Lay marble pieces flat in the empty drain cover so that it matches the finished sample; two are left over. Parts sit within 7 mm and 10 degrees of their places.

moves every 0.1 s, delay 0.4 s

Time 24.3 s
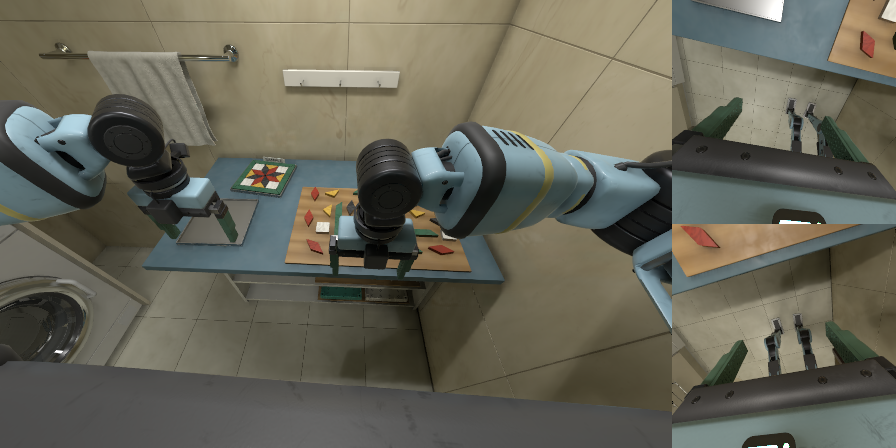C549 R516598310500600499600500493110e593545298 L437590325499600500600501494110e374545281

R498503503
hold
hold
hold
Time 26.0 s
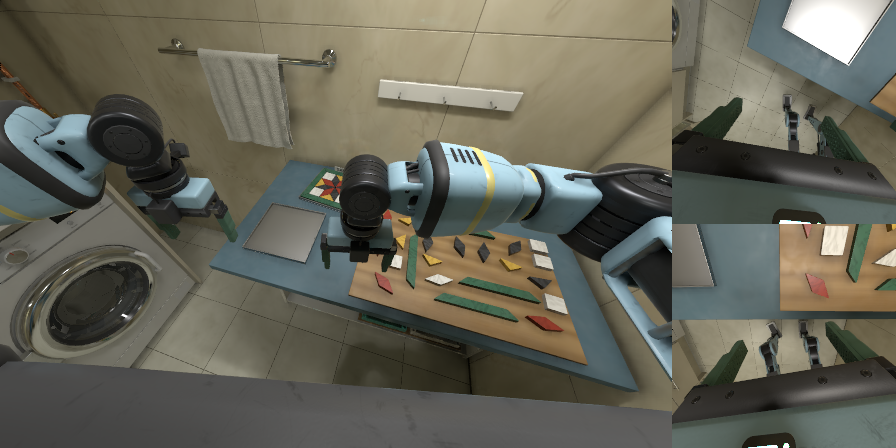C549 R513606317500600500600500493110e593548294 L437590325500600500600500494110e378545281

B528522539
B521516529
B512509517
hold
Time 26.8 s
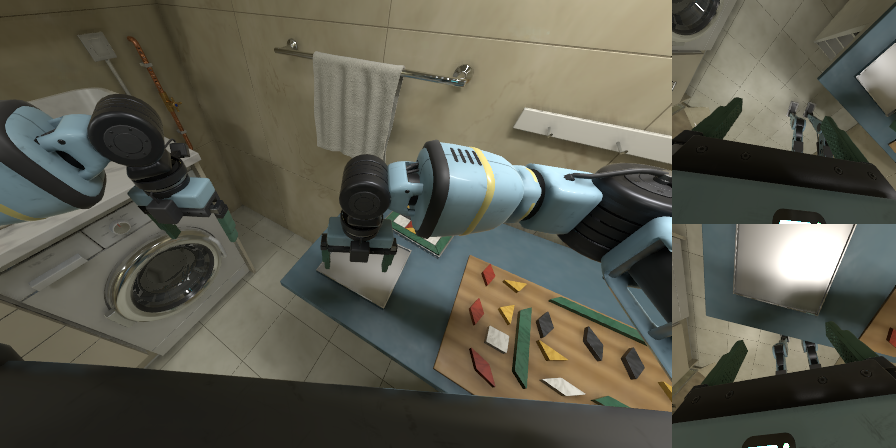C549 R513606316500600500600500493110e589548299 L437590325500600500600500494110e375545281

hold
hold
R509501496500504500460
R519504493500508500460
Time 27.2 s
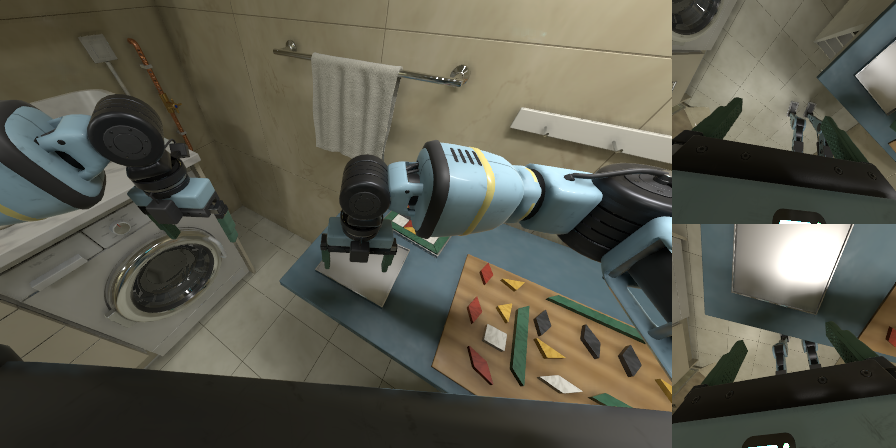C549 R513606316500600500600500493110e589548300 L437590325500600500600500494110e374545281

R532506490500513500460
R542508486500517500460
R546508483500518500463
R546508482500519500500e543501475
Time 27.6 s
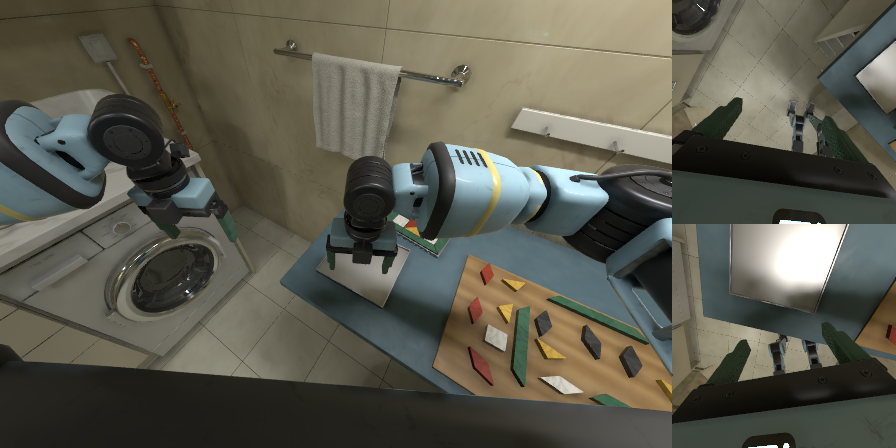C549 R519607314500600500599500485079e593549298 L437590325500600500600500494110e374545281

R544508483500519500500
R544508483500518500500
R544508482500518500500
R545509481499519500500
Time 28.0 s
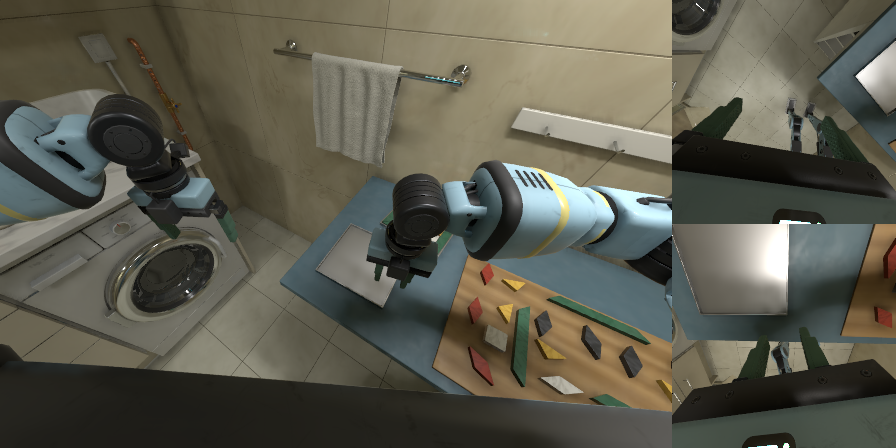C549 R536610308499600501592501461034e611550289 L437589325500600500600500494110e374545281

R545509481499519500500
R544508481500519499500e531497457
R543508480500518499500e528495455
R543508480500518500500e525496451
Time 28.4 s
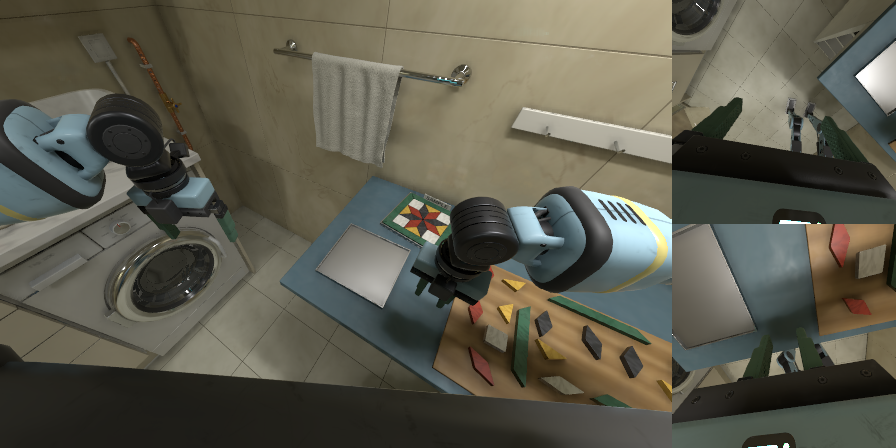C549 R558614299499600500575501433034e629552273 L437589325500600500600500494110e374545281

R543509479500519500500e522495449
R544508479500519500500
R543508479500519500500
R543508479500518500500
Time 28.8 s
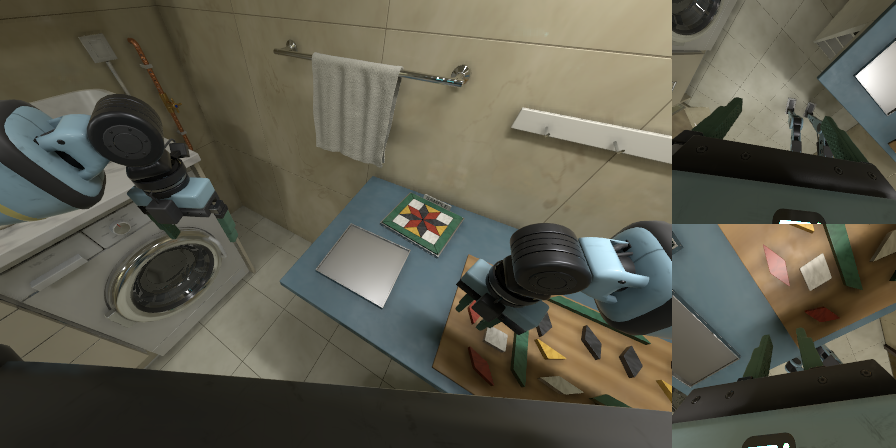C549 R578618290499600501553501415034e641551252 L437590325500600500600500494110e374545281

R543508478499518500500
R543508478499519500500
R542508477500519500500
R542508477500519499500
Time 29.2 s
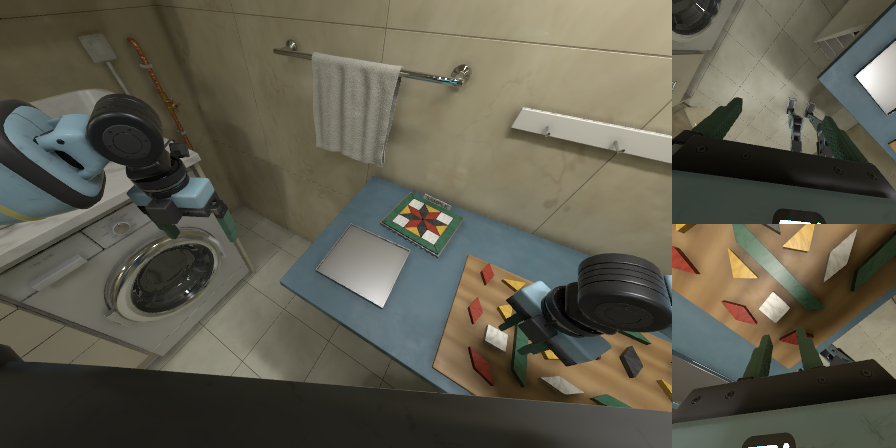C549 R594621282499600501530501405034e648548228 L437589325500600500600500494110e374545281

R542509476500518499500
R542509476500518500500e492492464
R541508476500519500500e491494467
R541507476500519500500e491493470
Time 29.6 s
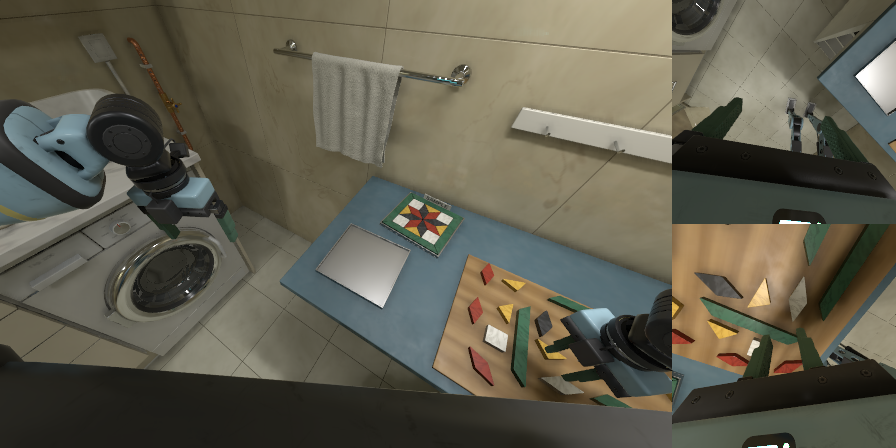C549 R615625271500600501498501400034e647543208 L437589325500600500600500494110e374545281

R541507475500519500500e491492475
R541507475500518500500e491494477
R537505476500517500500e492495482
R532503479500515499500e493497485
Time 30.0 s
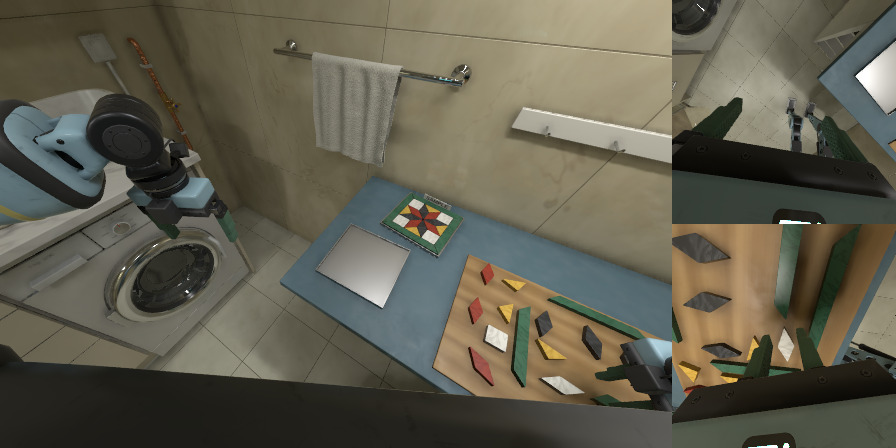C549 R634629260499600501469501405034e644540193 L437589325500600500600500494110e374545281

R524505485500511499500
R515507490500507500500
R507504495
hold
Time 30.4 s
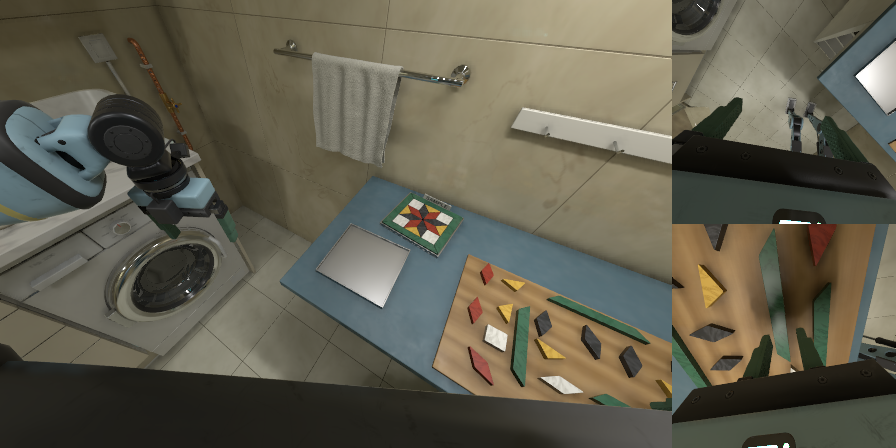C549 R649631250500600501447501415034e640537184 L437590325500600500600500494110e374545281

R500500500
hold
hold
R502507503
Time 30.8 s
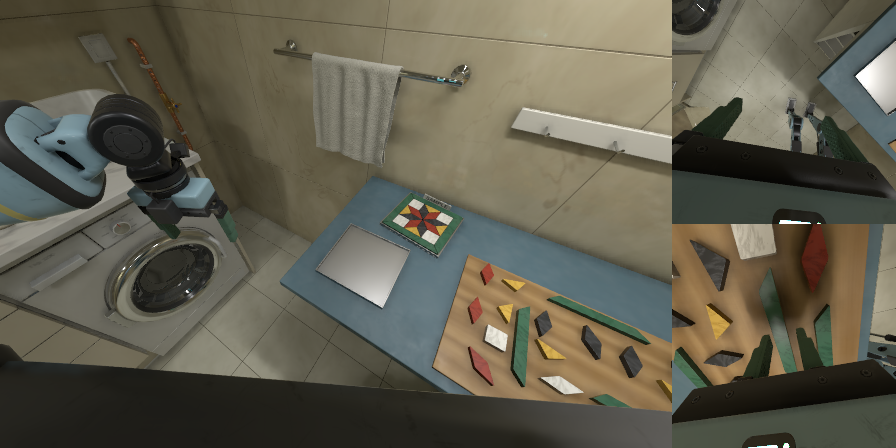C549 R652633248500600501444501417034e639537183 L437590325500600500600500494110e374545281

R504514506499499499500
R503515505
R501511501
R500507499
R500505499
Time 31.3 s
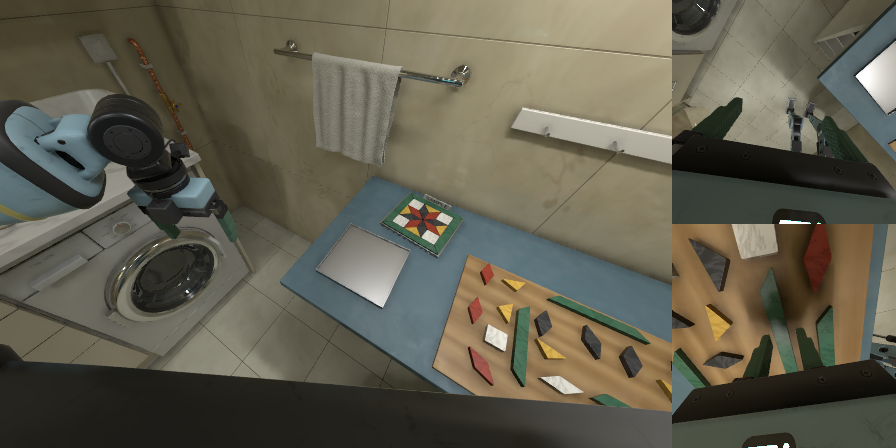C549 R653636250500600501444501417034e641538186 L437590325500600500600500494110e374545281

hold
hold
hold
R500500500
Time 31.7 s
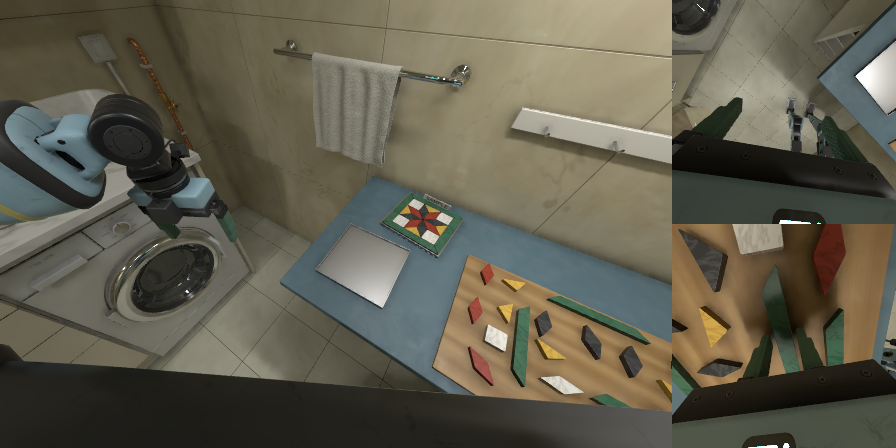C549 R653640250501600500444500417034e642539188 L437590325500600500600500494110e374545281

R500500500500500500483
hold
hold
hold
R500499500
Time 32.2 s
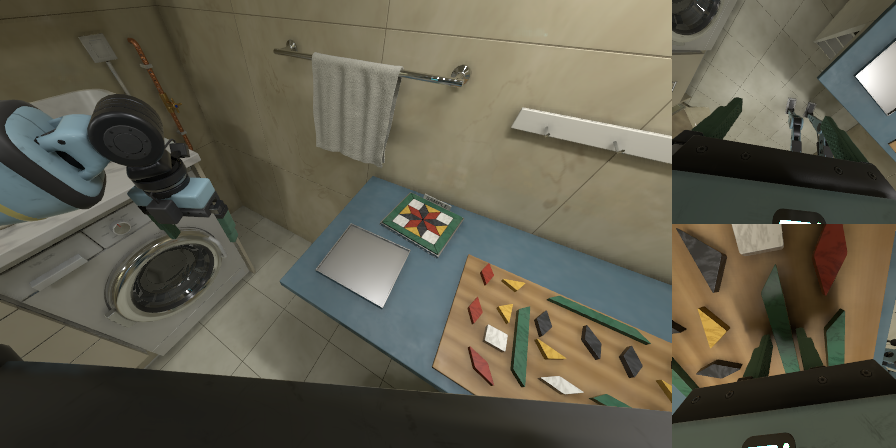C549 R653640250501600500444501417029e642539188 L437590325500600500600501494110e374545281

R500492500500500500491
R499484501500499500500
R492479506500497500500e497499493
R484478512500494500500e498501495
R473484521500489500500
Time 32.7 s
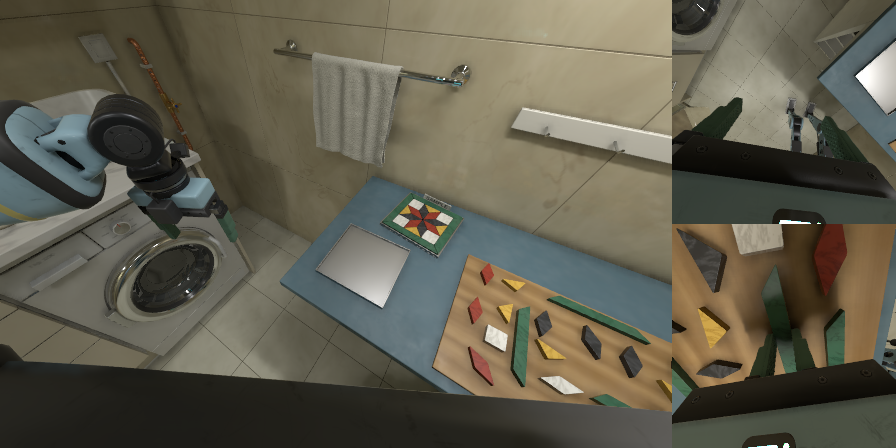C549 R653638250501600500444501417023e642538188 L437590325499600500600501494110e374545281

R464493527500485501500
R461498531500483500500
R460500531500483500500
R460500530500484501500
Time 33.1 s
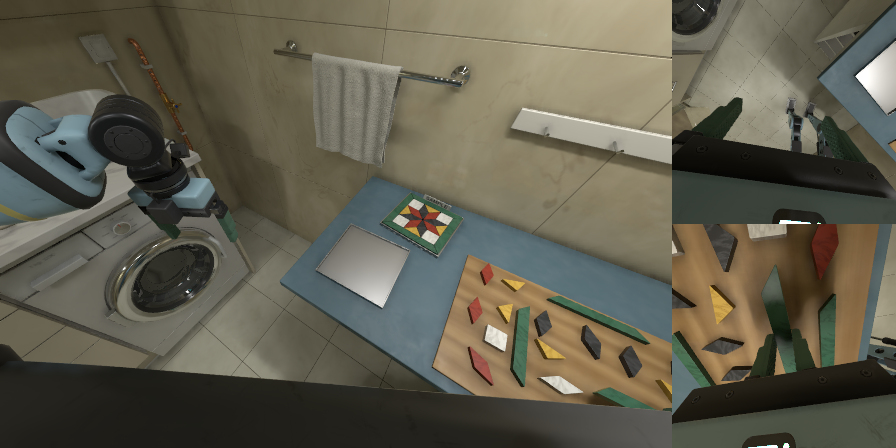C549 R646630255501600500453501412023e641538187 L437590325499600500600501494110e374545281

R460500530501484501500
R460500530501484500500
R461499530500483500500
R460499531500483500500
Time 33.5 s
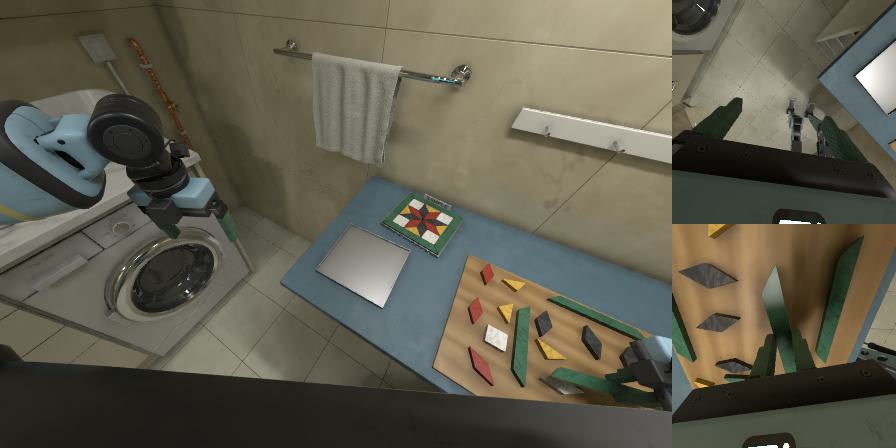C549 R629630268500600500477500403023e646541201 L437589325499600500600501494110e374545281

R460500531500484500500
R460500530500484500500
R460500530500483500500e492509551
R460500530500483501500
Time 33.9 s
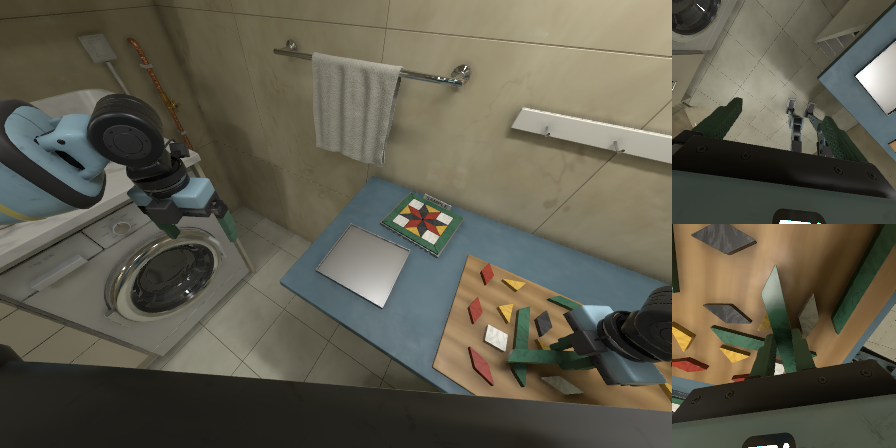C549 R609629284501600501505501400023e648547220 L437589325499600500600501494110e374545281

R461499530501484500500
R461500529501484500500
R461499530500484500500
R460499530500484500500
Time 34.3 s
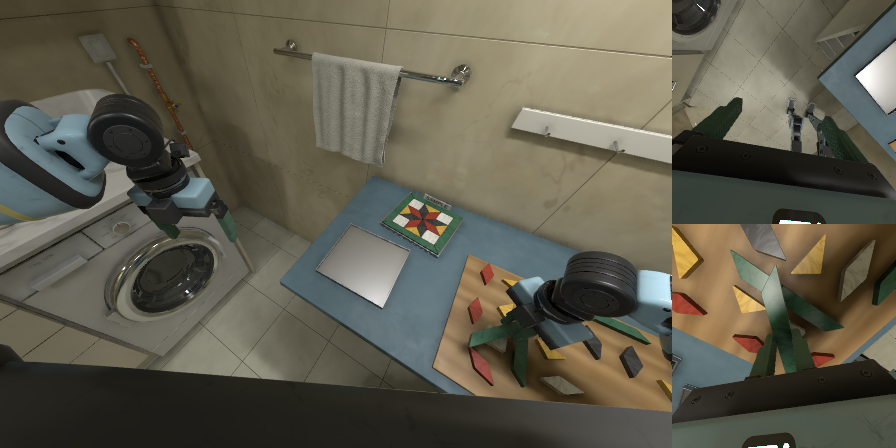C549 R591630297500600501530500405023e645551242 L437589325499600500600501494110e374545281

R460500530500483500500e472503544
R461500530500483500500
R460499530501484500500
R460500530500484500500
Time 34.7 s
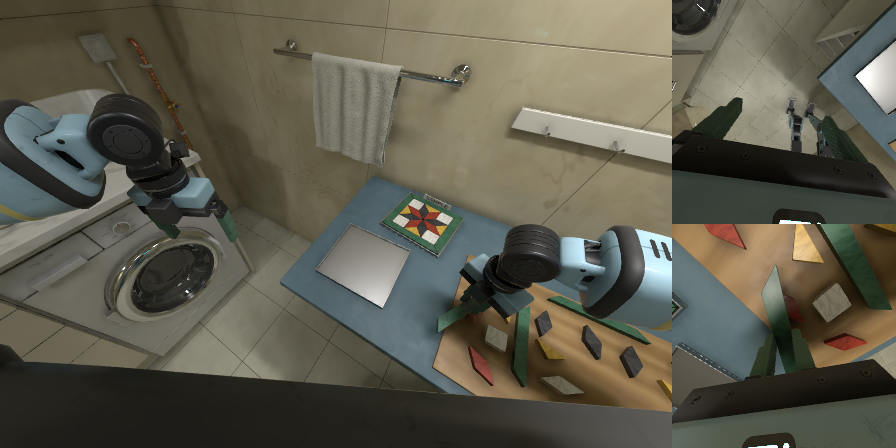C549 R574630310500600501553501415023e635555262 L437589325499600500600501494110e374545281

R461500530500484500500
R464503528501485501500e465502528
R468508523501487500500
R477509517500490500500
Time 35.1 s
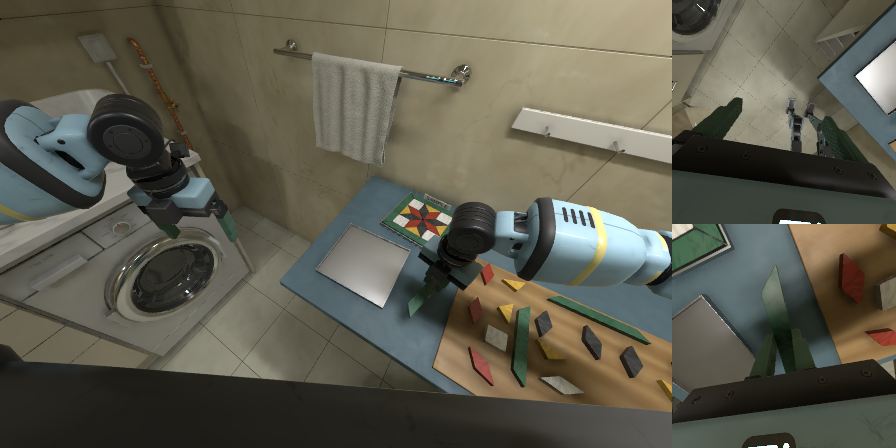C549 R558630322501600501570500429023e621557280 L437589325499600500600501494110e374545281

R486507511500494500500
R493504506501497501500
hold
R500500500500500500500
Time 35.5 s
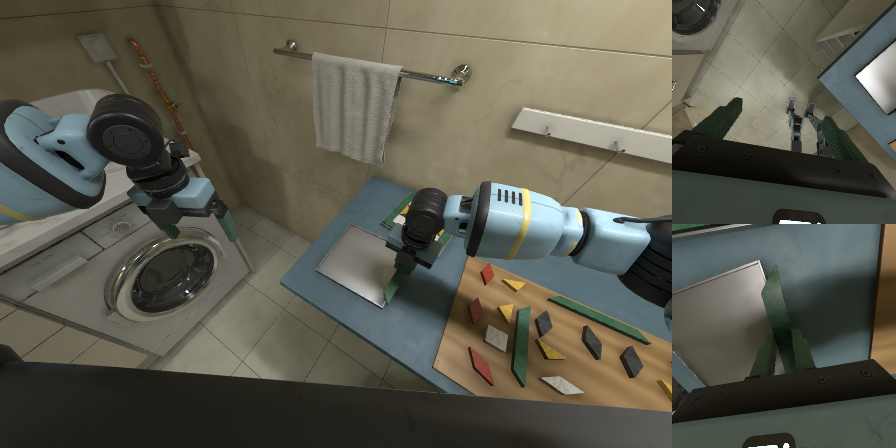C549 R545632332500600501583500444023e607559290 L437589325499600500600501494110e374545281

hold
hold
R501504500
R502508501500501500500
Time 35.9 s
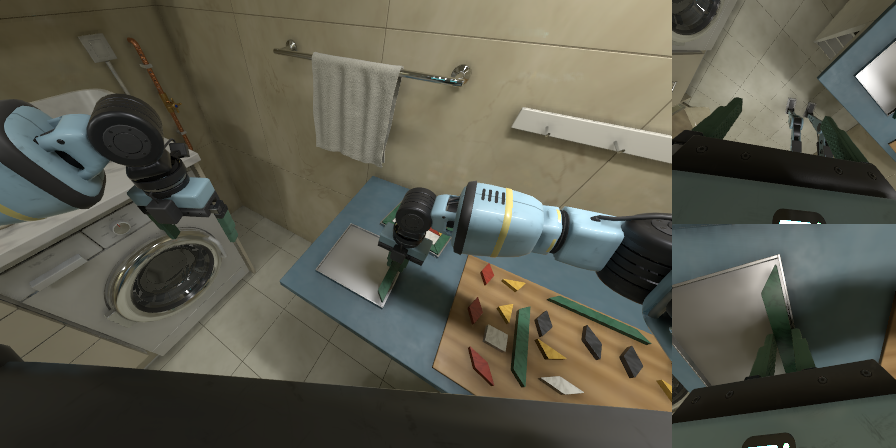C549 R543634334500600502585501447023e605560291 L437589325499600500600501494110e374545281

R502508501
R501506500
R501507499
R501507499
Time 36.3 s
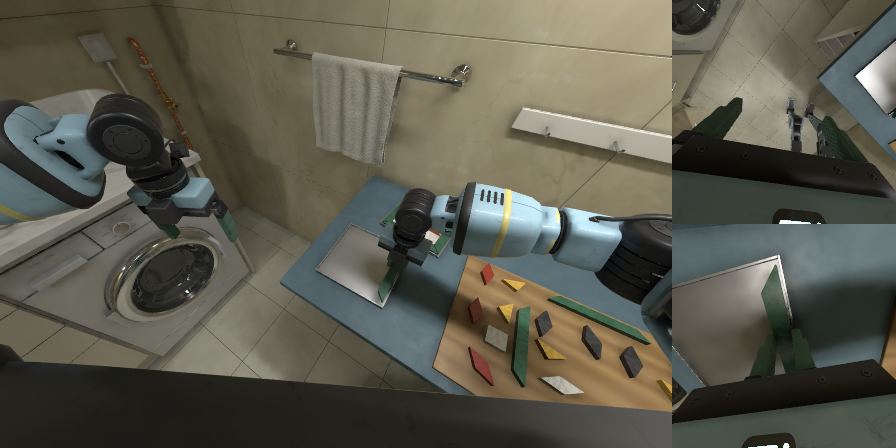C549 R543636334500600501584501446023e605561291 L437589325500600500600501494110e374545281

R501505500
R501504500499500499500
R501502499
hold
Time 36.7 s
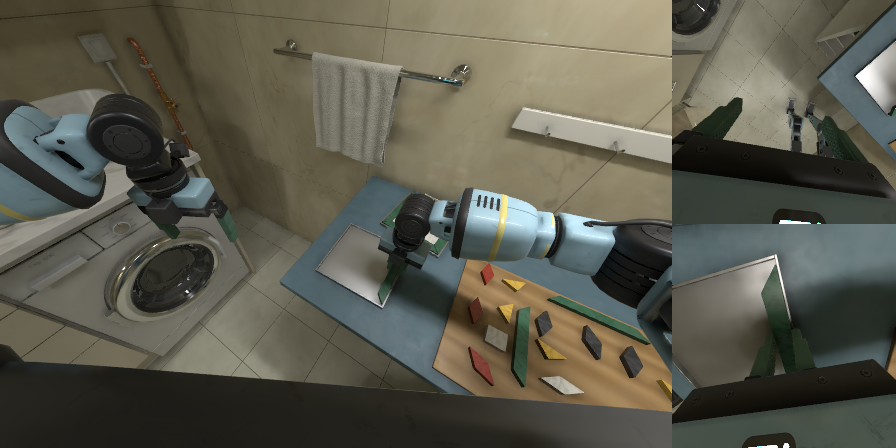C549 R544639334500600502584501446023e605562291 L437589325500600500600500494110e374545281

hold
R501500500500501500510
R501500500500501500503
R501499500
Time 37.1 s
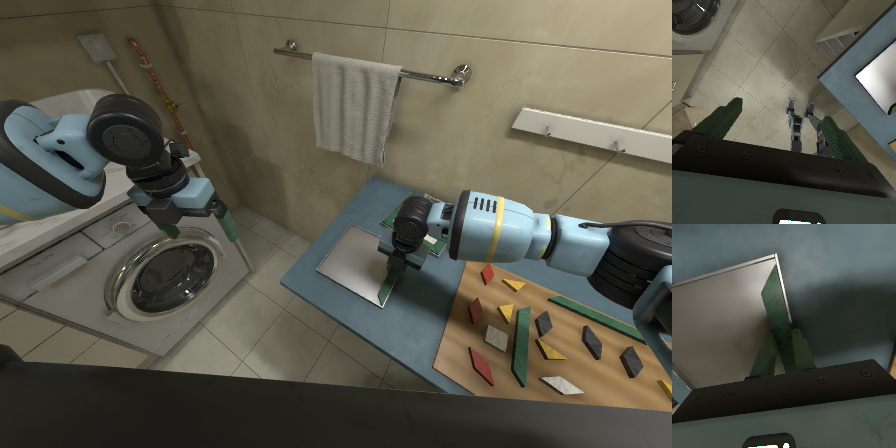C549 R544640334501600501584500446023e605563291 L437589325500600500600500494110e374545281

R500493500
R501486499
R507480495
R515479490e519485492
R527484483e528486484
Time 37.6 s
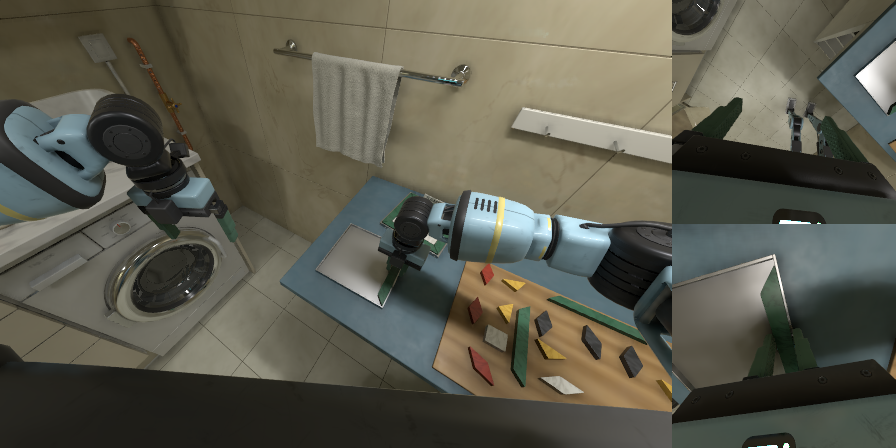C549 R544639334501600501584500446026e605562291 L437589325500600500600501494110e374545281

R535493477e534492476
R539498475e535495472
R539501474499500500500e534496470
R539500475e532495468
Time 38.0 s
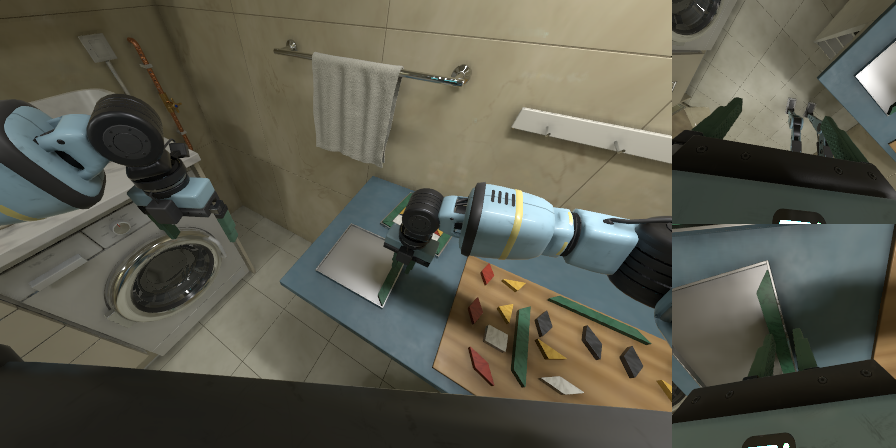C549 R551630329501600502584500446026e613557286 L437589325500600500600500494110e374545281

R539500475499501500500e529496466
R539500475e528494463
R539500474
R539500474
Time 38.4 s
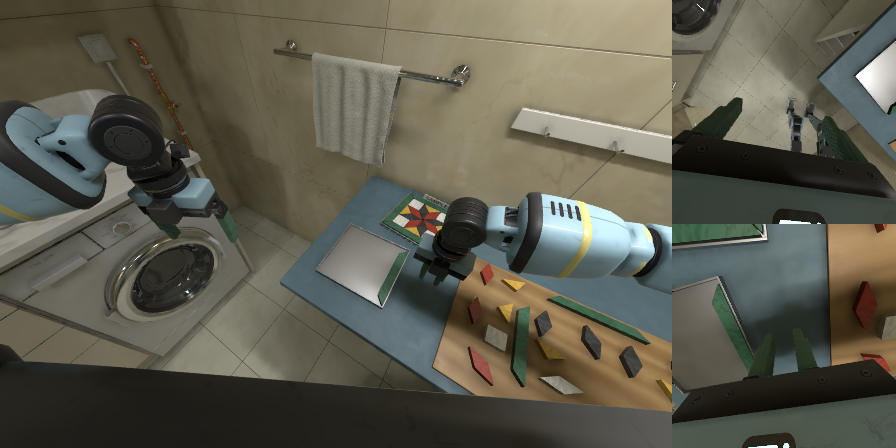C549 R566630319500600501584500446026e628555273 L437590325500600500600500494110e374545281

R539501475
R539500475
R538500475
R536501477
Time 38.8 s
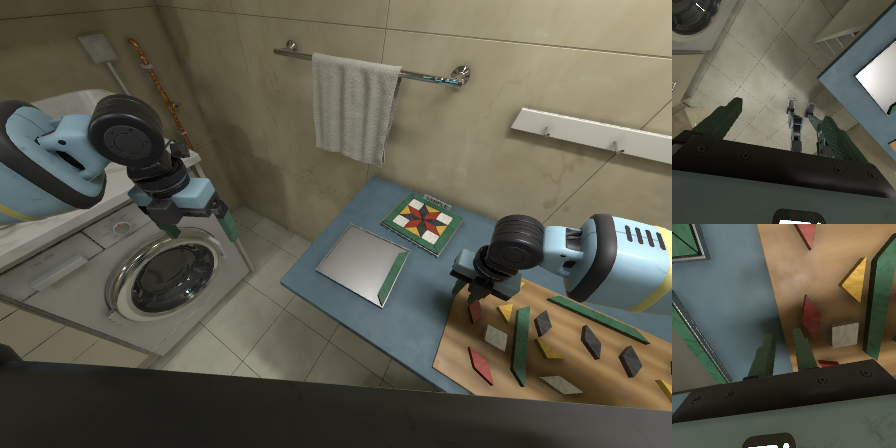C549 R585630307500600501584500445026e639553256 L437590325500600500600500494110e374545281

R532503480499501500500
R523505485
R514507490
R507505496
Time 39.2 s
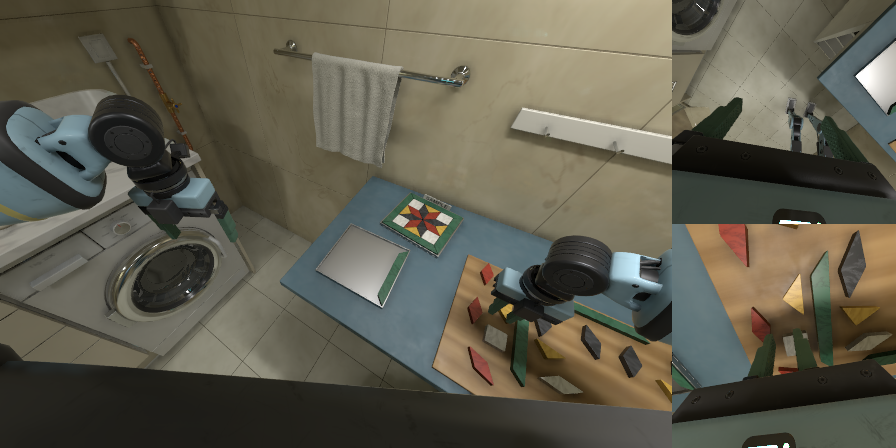C549 R602631296500600501584500445026e646550237 L437590325500600500600500494110e374545281

hold
R500500500
hold
hold
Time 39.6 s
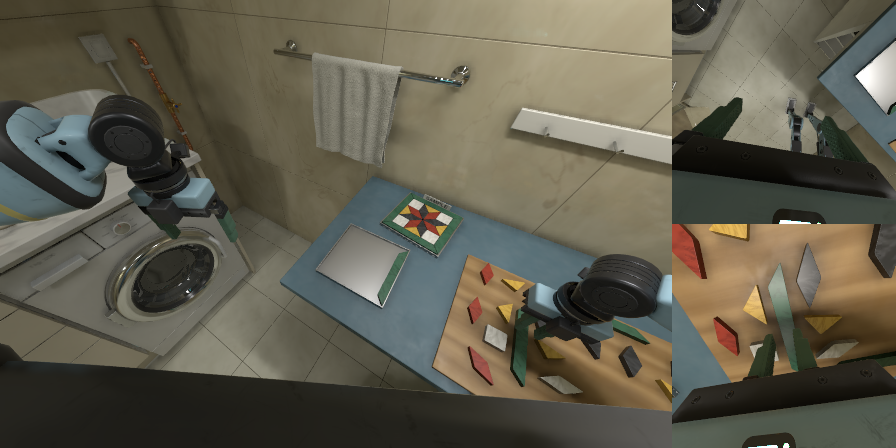C549 R609633291500600500583500444026e647549230 L437590325500600500600500494110e374545281

hold
R501507501500499500504
R502514502501498501500
R502514501
R501511501500499500500
R500508500
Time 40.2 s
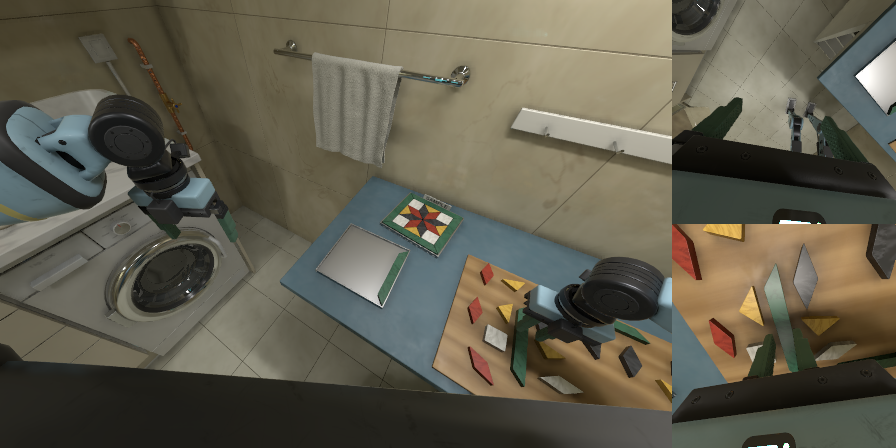C549 R609633292500600500583500444026e647550231 L437590325500600500600501494110e374545281

R500505500
R500502500
hold
hold
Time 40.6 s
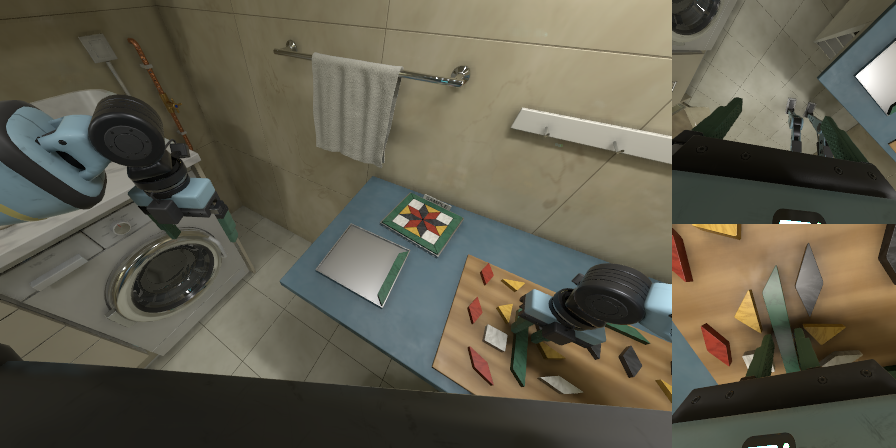C549 R610639292500600501584501446030e647551232 L437590325499600500600501494110e374545281

R500500500500500500487
hold
hold
hold
R500496500
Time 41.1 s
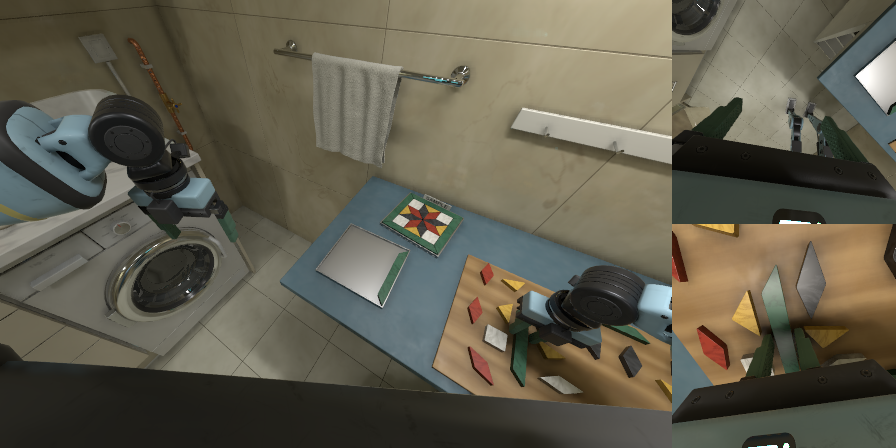C549 R610640292500600501584500446027e647551232 L437590325500600500600501494110e374545281

R500489500500500500491
R497481503500498500500
R491476508500495500500
R483480515500491500500
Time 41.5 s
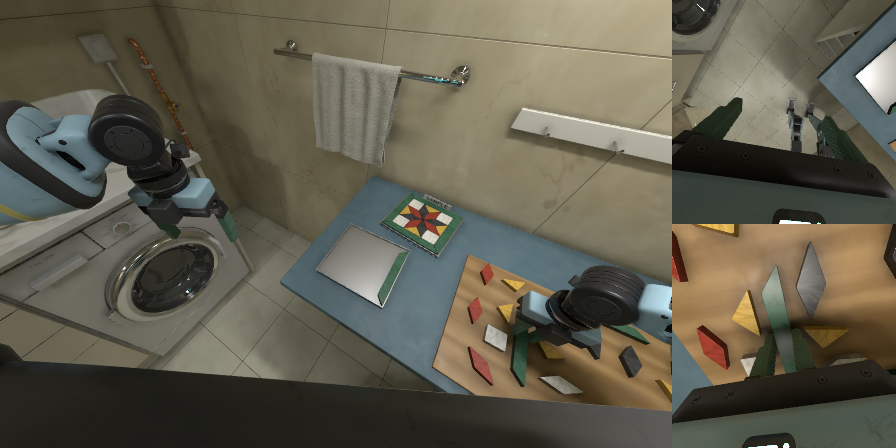C549 R610639292500600501584500446023e647551232 L437590325499600500600501494110e374545281

R475490523500486500500e494500531
R471497528500483500500
R470499529500483500500
R469500528500483500500
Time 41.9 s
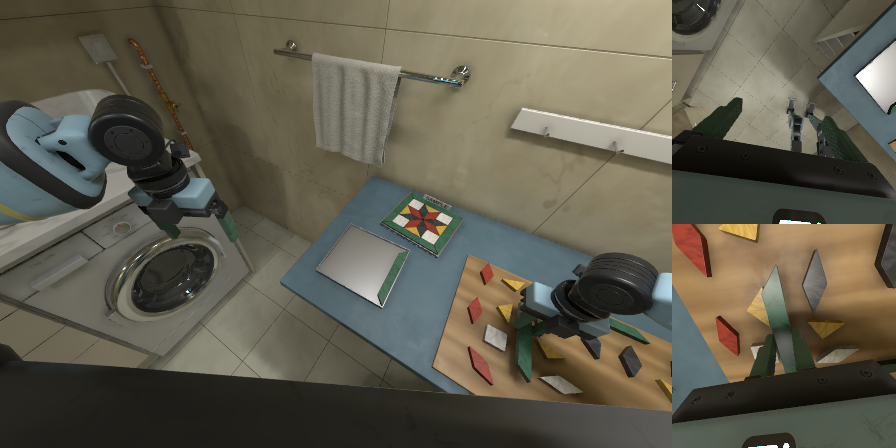C549 R606631296500600501588501453023e647550234 L437590325499600500600501494110e374545281

R469500527500482500500
R470499528500482500500
R470499528500483500500
R469500528500483500500e477501535
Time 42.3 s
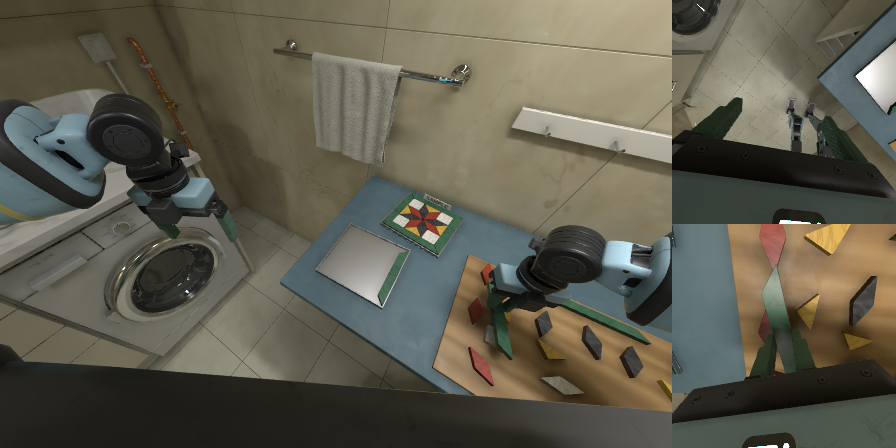C549 R593630308500600501597500477023e641551252 L437589325499600500600501494110e374545281

R469500528501482500500e476500533
R470499528501482500500e474500532
R470500527500482500500
R470499528500483500500
